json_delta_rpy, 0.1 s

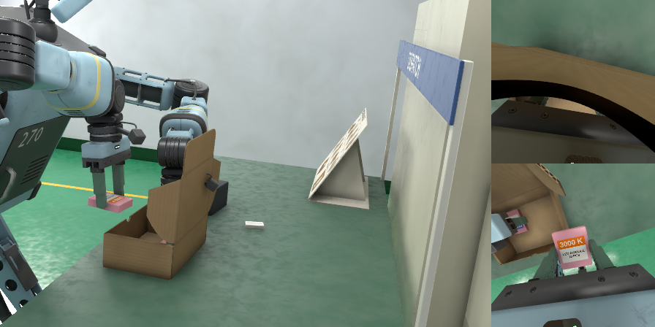R 357 -178 165, 12 -2 -99, -15 -99 0, 58. L 458 -7 29, 9 0 -100, -7 -100 0, 68. Base. Camera 798 -1293 552, -14 96 -24, 98 17 9

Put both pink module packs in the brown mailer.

{"right": {"grip": 0.50}, "left": {"position": {"x": 0.2, "y": 0.0, "z": 1.8}}}
